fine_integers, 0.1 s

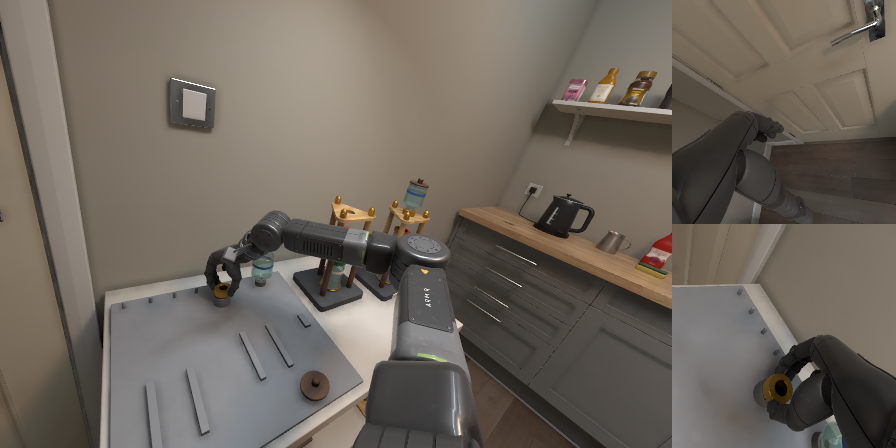R 531 -504 57, 0 0 -100, 100 0 0, 32, tips 15 22 124, 24 69 126, 6 69 126, -10 40 63, -21 39 57. L 569 79 382, 0 0 -100, -100 0 0, 96, tips 15 12 123, 21 -106 124, 4 -106 125, -13 -107 122, -28 -104 102. Base. Head -68 17. Camera 161 -89 499, 27 -89 -37, -90 -37 23
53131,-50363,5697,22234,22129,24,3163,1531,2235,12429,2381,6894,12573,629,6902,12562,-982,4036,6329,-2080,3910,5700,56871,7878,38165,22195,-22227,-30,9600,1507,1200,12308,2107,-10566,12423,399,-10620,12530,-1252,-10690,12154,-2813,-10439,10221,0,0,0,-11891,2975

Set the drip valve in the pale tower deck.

53135,-50412,7915,22227,22120,39,1636,1595,3552,12136,2294,6232,12441,606,6103,12260,-981,4036,6027,-2006,3911,5560,56857,7894,38175,22198,-22229,-31,9600,1507,1200,12308,2107,-10566,12423,399,-10620,12530,-1252,-10690,12154,-2813,-10439,10221,2,2,1,-11863,2977
